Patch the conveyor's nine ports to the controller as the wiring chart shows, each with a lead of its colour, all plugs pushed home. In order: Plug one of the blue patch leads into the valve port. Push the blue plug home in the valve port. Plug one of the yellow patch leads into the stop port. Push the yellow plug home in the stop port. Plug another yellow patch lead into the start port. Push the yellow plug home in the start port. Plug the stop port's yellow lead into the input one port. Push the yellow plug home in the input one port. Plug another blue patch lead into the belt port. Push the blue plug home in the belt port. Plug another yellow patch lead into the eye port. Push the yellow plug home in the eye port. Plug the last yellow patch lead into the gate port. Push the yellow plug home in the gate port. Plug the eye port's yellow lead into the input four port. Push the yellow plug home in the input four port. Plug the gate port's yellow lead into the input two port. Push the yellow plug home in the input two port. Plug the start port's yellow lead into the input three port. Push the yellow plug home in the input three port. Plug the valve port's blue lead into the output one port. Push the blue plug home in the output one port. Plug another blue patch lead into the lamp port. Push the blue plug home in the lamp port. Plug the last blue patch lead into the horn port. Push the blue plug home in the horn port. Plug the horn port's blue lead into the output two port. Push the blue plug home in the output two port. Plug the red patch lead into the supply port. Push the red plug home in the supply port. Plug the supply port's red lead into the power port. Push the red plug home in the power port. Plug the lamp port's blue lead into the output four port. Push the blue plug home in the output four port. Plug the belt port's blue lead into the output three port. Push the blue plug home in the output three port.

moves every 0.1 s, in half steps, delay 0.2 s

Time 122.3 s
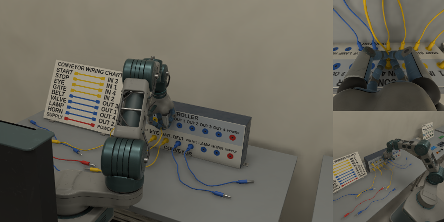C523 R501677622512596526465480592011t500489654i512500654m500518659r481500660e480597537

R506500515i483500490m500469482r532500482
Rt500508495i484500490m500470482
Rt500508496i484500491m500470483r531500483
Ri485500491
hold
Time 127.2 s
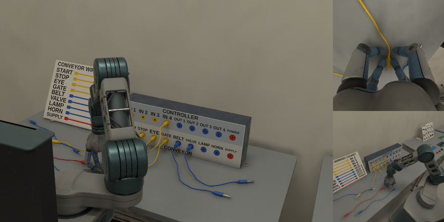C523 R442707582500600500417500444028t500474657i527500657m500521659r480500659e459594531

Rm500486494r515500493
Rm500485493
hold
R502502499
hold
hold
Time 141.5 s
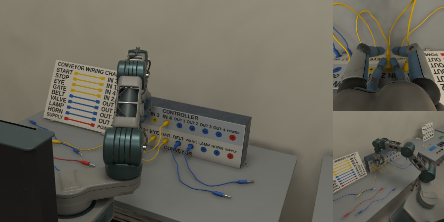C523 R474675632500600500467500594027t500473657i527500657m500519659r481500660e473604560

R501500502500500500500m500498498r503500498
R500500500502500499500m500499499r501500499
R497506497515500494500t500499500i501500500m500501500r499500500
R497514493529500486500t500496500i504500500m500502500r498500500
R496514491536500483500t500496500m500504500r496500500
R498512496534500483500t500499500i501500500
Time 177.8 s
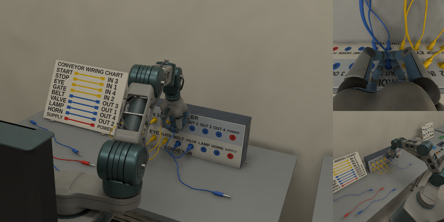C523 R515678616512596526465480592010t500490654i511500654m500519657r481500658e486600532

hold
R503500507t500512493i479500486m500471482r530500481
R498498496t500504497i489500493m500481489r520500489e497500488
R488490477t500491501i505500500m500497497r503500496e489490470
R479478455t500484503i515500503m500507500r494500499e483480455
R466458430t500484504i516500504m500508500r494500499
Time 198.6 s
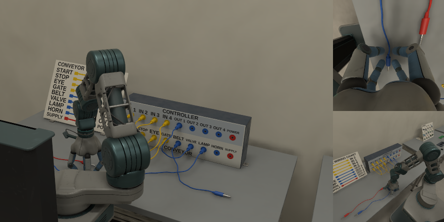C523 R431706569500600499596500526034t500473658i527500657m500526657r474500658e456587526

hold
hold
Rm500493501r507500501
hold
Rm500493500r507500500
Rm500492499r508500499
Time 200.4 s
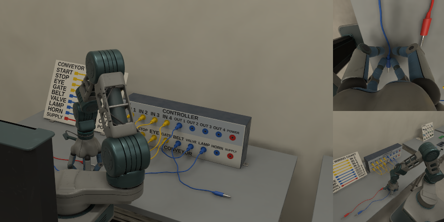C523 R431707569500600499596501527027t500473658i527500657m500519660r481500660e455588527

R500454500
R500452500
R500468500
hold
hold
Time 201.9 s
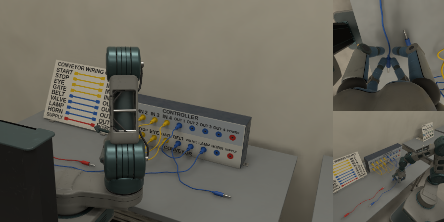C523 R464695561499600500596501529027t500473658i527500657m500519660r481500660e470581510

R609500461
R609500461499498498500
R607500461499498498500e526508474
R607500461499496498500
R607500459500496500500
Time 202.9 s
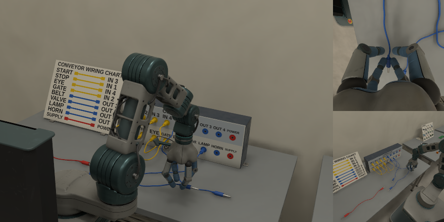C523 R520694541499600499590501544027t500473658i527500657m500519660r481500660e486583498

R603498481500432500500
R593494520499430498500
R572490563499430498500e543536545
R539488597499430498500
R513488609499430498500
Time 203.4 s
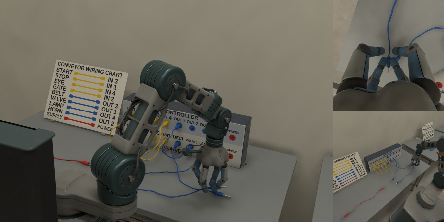C523 R545693540499600500551501586027t500473658i527500657m500519660r481500660e498588500

R501488617501430497500
R499490616502432499500
R502494603500440500500
R506502591500448500500
R509510579502462499500
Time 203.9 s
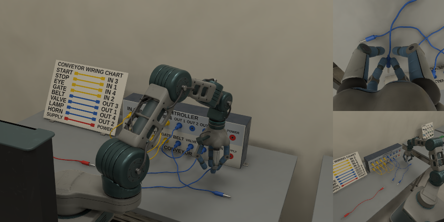C523 R548690568499600499490501600027t500473658i527500657m500519660r481500660e504596518

R513516568502478499500
R517520556501490497500
R516520543
R510512524
hold
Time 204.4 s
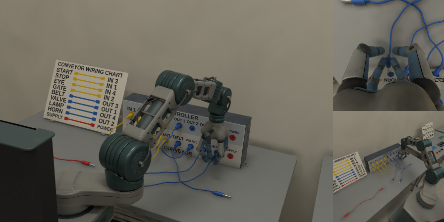C523 R552694587499600499466501594027t500473658i527500657m500519660r481500660e508605534

hold
hold
R493508505
R489512509503498501500e502512499
R491510510e503510501
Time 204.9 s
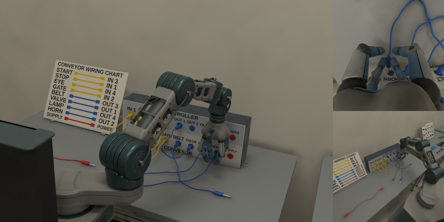C523 R552695589500600499466501594027t500473658i527500657m500519660r481500660e508607537

R500504506
R505500511
R505500513
R504500509
R503500507
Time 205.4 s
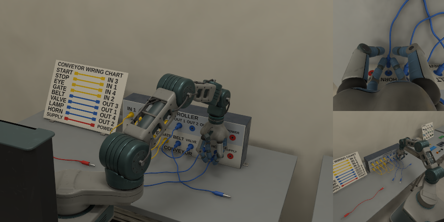C523 R552697592500600500465499594027t500473658i527500657m500519660r481500660e509609538

R506498508
R505500511
R505500513
R505500513
R505500511
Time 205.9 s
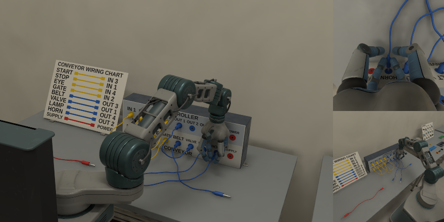C523 R553697594499600500465500594026t500473658i527500657m500519660r482500660e510610540

hold
hold
hold
R501500502m500498499r501500499
R499500498503500497500m500501500r499500500
R498508494514500492500t500498500i502500500m500502500r498500500
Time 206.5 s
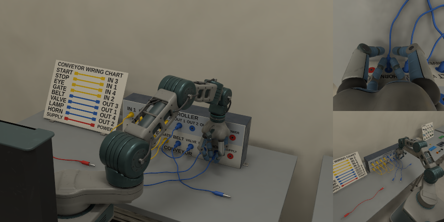C523 R553697595499600500465500594026t500473658i527500657m500519659r482500660e510611541

R494514490529500486500t500495500i505500500m500503500r497500500
R494514490537502484500t500496500m500510499r491500499
R496512495535502485500t500501500i499500500m500511498r489500497
R498504501522502491500m500507498r493500497
Rm500501499r498500499
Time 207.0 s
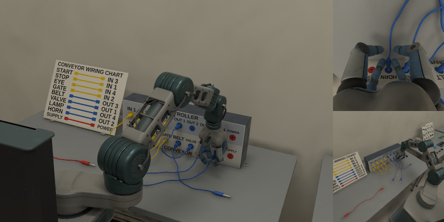C523 R552699594510597520465484592038t500469658i531500657m500526659r474500660e507605531

Ri499500500m500498499r502500500
hold
Rt500507500i494500500m500493500r506500500
R502500499t500513500i488500500m500488500r513500500
R502502499500498500500i488500500m500488500r513500500
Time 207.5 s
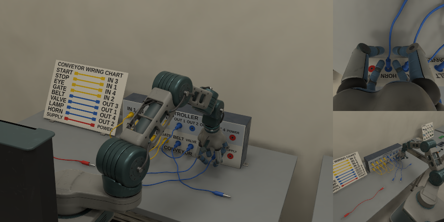C523 R552699594512596526465479591038t500473658i528500657m500529657r472500658e505603526

Ri495500500m500494500r506500500
R500502500t500502499i498500499m500496498r504500498
R501502502t500505497i492500496m500490495r511500495
Rt500508496i487500494m500485493r516500493
R502500506t500510495i482500491m500480490r521500489
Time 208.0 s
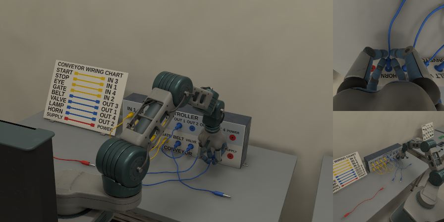C523 R553699594512596527464479591016t500486657i518500657m500521658r479500659e506603526

R504500509t500512494i479500488m500475487r526500486
R505500513
R506498515t500510495i482500490m500477488r524500487
R506500515t500509495i483500490r523500488
R508500518i484500491m500479489r522500488
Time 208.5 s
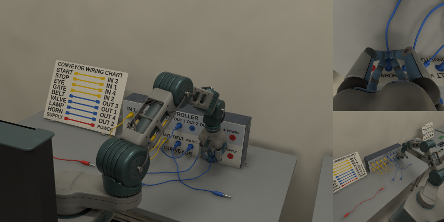C523 R553699595512596526465479591011t500490655i514500656m500520658r481500658e506604527

Rt500508496r521500489
Ri485500492m500480490
hold
Rr520500490
hold
R507500517
R509500520t500507496i486500492m500481491r519500490
R509500522
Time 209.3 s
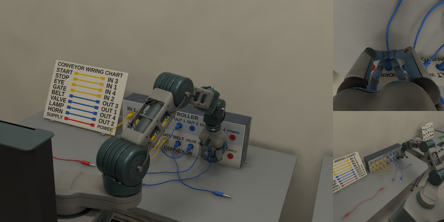C523 R553699595512596526465480591012t500489656i514500656m500520658r481500658e507605528

R509500522
R507500517
Rt500508496i485500492m500480490r521500490
hold
Rm500479490r521500489
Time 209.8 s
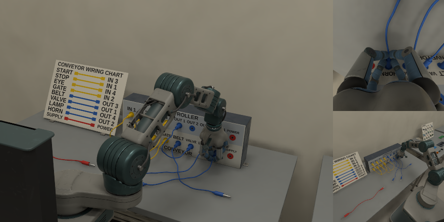C523 R554699598512596526465480591012t500489655i514500656m500520658r481500658e507605529

Rm500480490
R505500513r520500489
R507500517
hold
hold
R503500507t500507496i486500492m500481490r519500490
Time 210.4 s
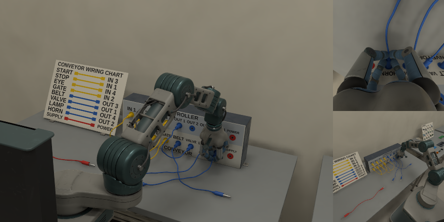C523 R555699598512596526465480591012t500489655i514500656m500520658r481500658e507606530

R498500496t500502498i492500495m500487493r513500493e495498487
R491490478t500492501i503500499m500498497r502500497e488486472
R480478457t500485502i511500501m500505499r494500499e483476459
R468462433t500485503i513500502m500506500r494500499
R462450425500498500500
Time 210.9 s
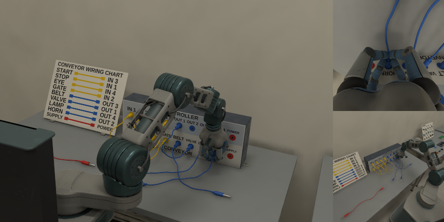C523 R554699597512595527464479591014t500488655i515500656m500520657r479500658e506605527

R459460439498486501500i504500501
R454474457496472502500t500500499r499500500
R447486466493458503500t500501500
R439492469491448504500
R430496473490436502500
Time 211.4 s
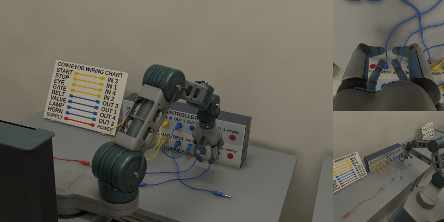C523 R544689581510596527456480587034t500473658i527500658m500526657r473500657e498594512

R420500475489428500500
R410504473489422500500
R406506472488418498500
R406506472490418496500
R405506475489418494500e462494492
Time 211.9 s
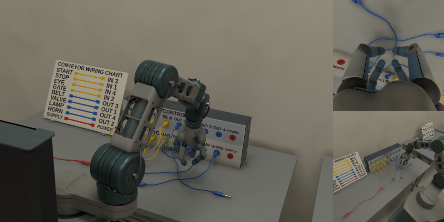C523 R524689573495598520414486549033t500474658i527500658m500526657r473500657e493590508

R404504473491418493500e459490491
R404504473492418492500e455488491
R407506476494420492500e458482492
R411506474494424490500e458484492
R419504478496432491500
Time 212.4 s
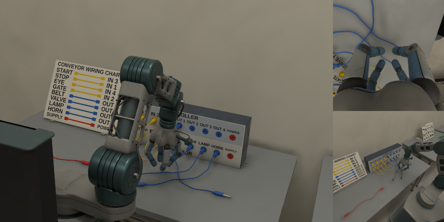C523 R498690566492599506403494476033t500474658i527500658m500526657r473500657e482586505

R431502479499442492500
R443502483500450494500
R453504487498460496500
R474502494499478498500
hold
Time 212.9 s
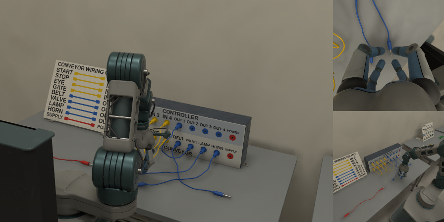C523 R477691560499600500436500424033t500474658i527500658m500526657r473500657e472582502

R500500500500500500500
R500500500
R504504500
R530524505500498500500
R557546506500496500500
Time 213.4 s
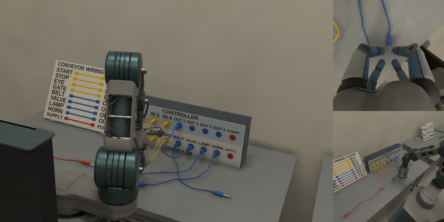C523 R475691559500600500440500420033t500474658i527500658m500526657r473500657e471582502

R560558507500496500500
R546556507500496500500
R526546504
R512536502
R502520499
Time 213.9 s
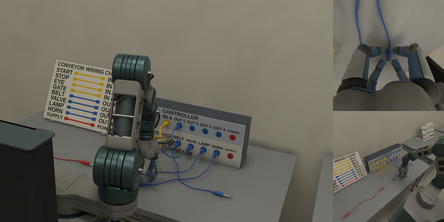C523 R486703560499600500443499418033t500474658i527500658m500526657r473500657e477587510

hold
hold
R500500500
Rm500493501r507500501
hold
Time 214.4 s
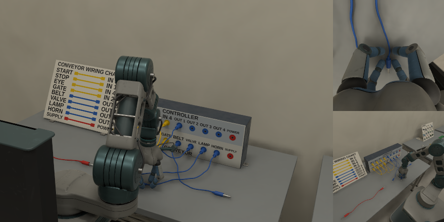C523 R488707561500600500443500418033t500474658i527500658m500526657r473500657e478588514

Rm500493501r507500501
Rm500492499r508500499
Rm500490498r509500499
Rm500488496r511500497
Rm500486494r513500495
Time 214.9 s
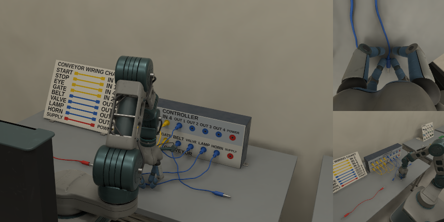C523 R488707561500600500443500418027t500474658i527500658m500520659r479500659e478588513

Rm500485493r515500493
hold
Rr515500493
hold
hold
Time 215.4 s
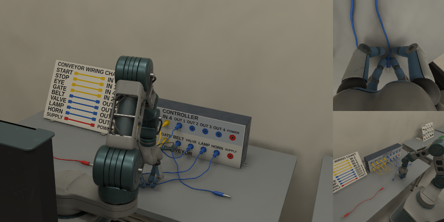C523 R488707561500600500443500418026t500474658i527500658m500519660r481500660e478588513

R502496499
R502488499
R500476500
R500464500
R500454500
R500452500
R500470500
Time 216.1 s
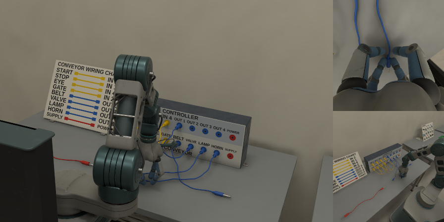C523 R488703561500600500443500418026t500474658i527500658m500519660r481500660e477586510

R500490500
hold
hold
hold
R538508503e513512505
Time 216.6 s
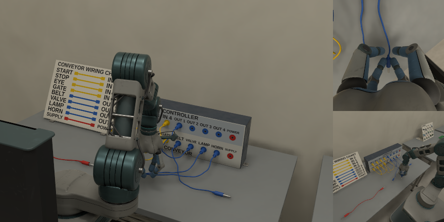C523 R488696560500600500443500418026t500474658i527500658m500519660r481500660e476584507

R576512509e528522514
R592488522500502500500
R584460534500504500500
R553454532500520500500
R526464521499540498500
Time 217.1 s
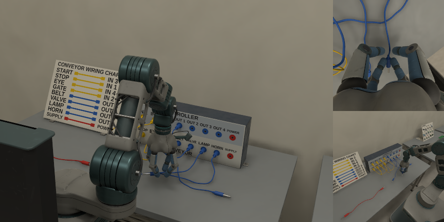C523 R502695564500600500442499418026t500474658i527500658m500519660r481500660e481587509

R510464518501556497500
R509458520501564497500
R510452524500572500500
R510450524500578500500
R511450526500582500500
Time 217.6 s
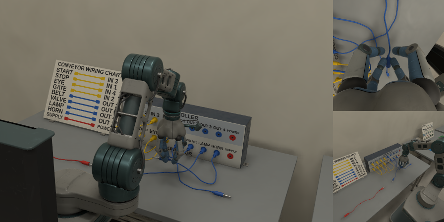C523 R509684570500600500413500451026t500474658i527500658m500519660r481500660e484586510

R510452528500582500500
R513456531498582501500e507506521
R516458537498582501500e508510525
R516466543500582500500e511514532
R518476547500582500500
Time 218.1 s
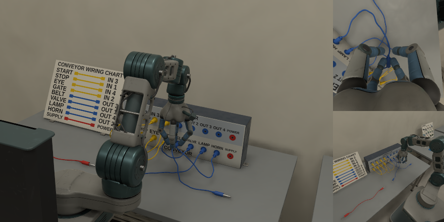C523 R512671577500600500403500524026t500474658i527500658m500519660r481500660e485585513

R518492549500578500500
R520504548500574500500
R518510542500566500500
R516512537500556500500
R516516539499540498500
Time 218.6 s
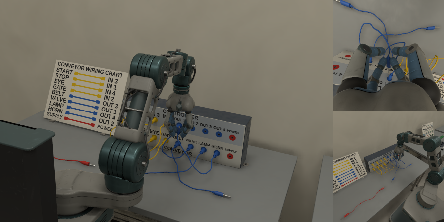C523 R517667590500600500442500582026t500474658i527500658m500519660r481500660e488589524

R518520542501526497500
R520524543502512499500
R519524540
R513516525
hold
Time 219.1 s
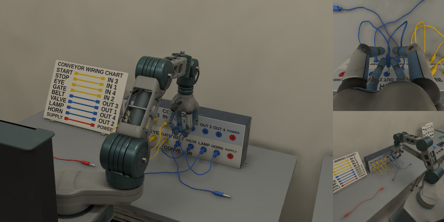C523 R522672600500600499466500594026t500474658i527500658m500519660r481500660e492594535

R499500498
hold
hold
hold
hold
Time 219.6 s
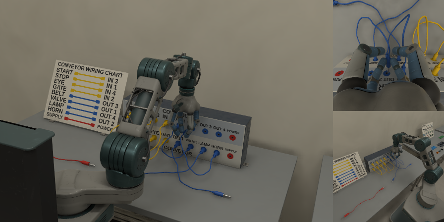C523 R523674602500600500466500594026t500474658i527500658m500519660r481500660e493596538

R506504500500502500500
R513510499500504500500
R512508503
R508502510
R505500513
R505500511
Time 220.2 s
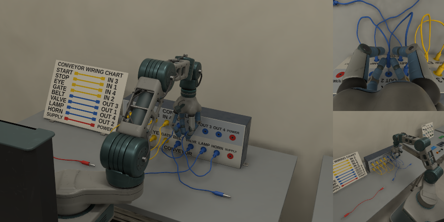C523 R525675602500600500468500595026t500474658i527500658m500519660r481500660e494597539

R504500509
R503500507
R504500509
R505500511
R505500513
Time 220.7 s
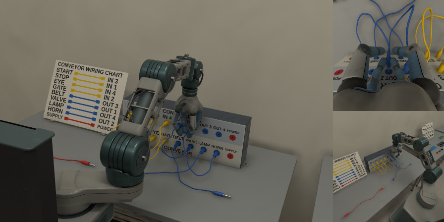C523 R526675605500600500468500595026t500474658i527500658m500519659r481500660e494598541

R506500515
R505500513
hold
hold
hold
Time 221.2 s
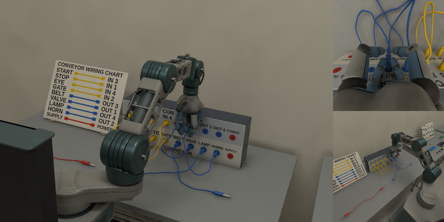C523 R527675608500600499467500595026t500474658i527500658m500518659r481500660e495600544

R501500502m500498498r503500498
R500500500503500497500m500499499r501500499
R498506494516500491500t500499500i501500500m500501500r499500500
R495512489529498486500t500496500i504500500m500502500r497500500
R495512489537498484500t500494500i506500500m500505500r495500500e482476416
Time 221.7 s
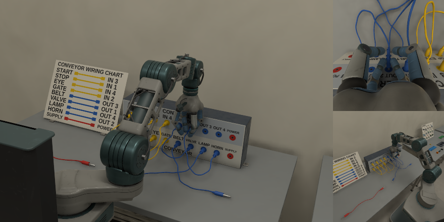C523 R527676608501600501467499595027t500474658i527500658m500520659r480500659e495600544

R498512496535498485500t500498500i502500500m500511498r490500498
R500504500522498491500t500501500i498500500
R498500501m500505499r496500499
R498500501502500499500m500500499r500500499
R500500500t500501500m500498500r502500500
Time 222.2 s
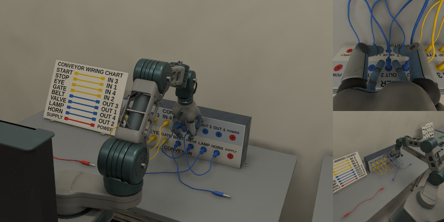C523 R527678607513596526465480591041t500471658i529500658m500530658r470500658e491594527

hold
Rt500507500i493500500m500494500r506500500
R500502500t500513500i487500500m500487500r513500500
R499502498t500512500i488500500m500487500r513500500
Rt500506499i494500499m500494499r506500499
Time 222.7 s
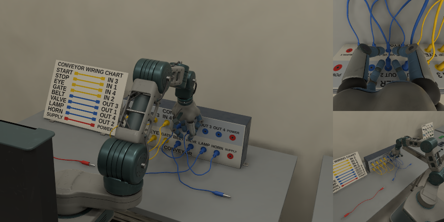C523 R527678607513596527465479591032t500476658i525500658m500526658r474500658e490594527

R500502500t500504498i495500498m500493497r507500497
Rt500507496i488500494m500486493r515500493
R501502502t500510495i483500491m500480490r521500490
R502502504t500512494i478500488m500475487r527500486
R504500509i480500489r526500486
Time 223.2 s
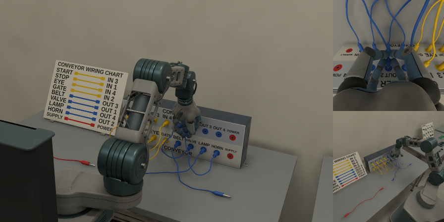C523 R527678607513596527465479591013t500488656i514500657m500520658r479500659e490594527

R505500513i482500490m500477488r524500487
R507500517t500509495i483500490
R507500517500500500500i484500491m500479489r522500488
R508500518t500508496r522500489
R507500517i485500492m500480490r521500489
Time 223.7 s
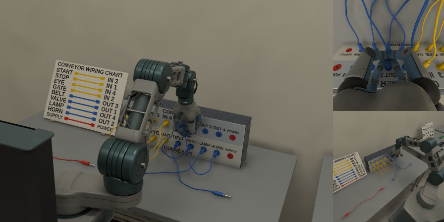C523 R527678608512596526465480591012t500489655i513500656m500519658r481500658e491594528

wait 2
Rr520500490
Rt500507496i486500492m500481490
R505500511
R505500513
R506500515
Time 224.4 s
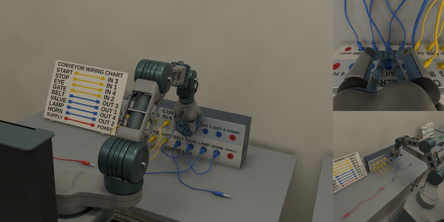C523 R528678609512596526465480592012t500489655i513500656m500519658r480500658e491595530

R506500515
hold
R505502513t500508496i485500491m500480490r521500489
hold
hold
R506500515
